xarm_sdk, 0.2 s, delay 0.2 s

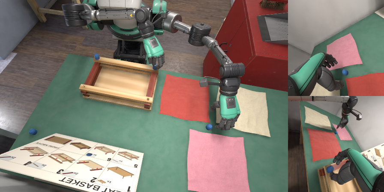R 501 209 933, -1 -1 -100, 79 61 -2, 32, tips 15 23 124, 24 70 126, 6 71 126, -10 40 66, -21 39 60. L 753 487 896, 0 0 -100, -97 -26 0, 60, tips 15 -9 124, 21 -84 126, 4 -84 125, -13 -85 122, -28 -87 109. Base. Camera 1012 198 1511, -48 -4 -88, -10 99 1
right.set_servo_cartesian([500.6, 208.8, 933.3, -179.1, -0.2, 127.7])
right.set_gripper_position(287)
right.move_thumb(15.2, 23.1, 124.3)
right.move_index(23.8, 70.4, 125.7)
right.move_middle(6.4, 70.7, 125.6)
right.move_ring(-10.1, 40.0, 66.0)
right.move_little(-21.2, 38.7, 59.9)
left.set_servo_cartesian([753.4, 487.3, 895.8, 179.9, 0.2, -75.0])
left.set_gripper_position(529)
left.move_thumb(14.5, -9.3, 124.2)
left.move_index(21.1, -83.9, 125.5)
left.move_middle(4.0, -84.1, 125.3)
left.move_ring(-12.7, -84.8, 121.6)
left.move_little(-27.7, -87.1, 109.4)
base.move(0.0, 0.0, 0.0)

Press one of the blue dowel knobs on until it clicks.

right.set_servo_cartesian([500.2, 208.8, 918.8, -179.1, -0.2, 127.8])
right.set_gripper_position(290)
right.move_thumb(15.2, 22.7, 124.3)
right.move_index(23.7, 69.8, 125.7)
right.move_middle(6.3, 70.1, 125.5)
right.move_ring(-10.2, 39.9, 65.9)
right.move_little(-21.2, 39.2, 59.6)
left.set_servo_cartesian([753.3, 487.3, 895.6, 179.9, 0.2, -75.0])
left.move_thumb(14.6, -9.2, 124.2)
left.move_index(21.1, -83.3, 125.5)
left.move_middle(4.0, -84.3, 125.3)
left.move_ring(-12.6, -84.5, 121.6)
left.move_little(-27.6, -87.1, 109.4)
base.move(0.0, -0.1, 0.0)
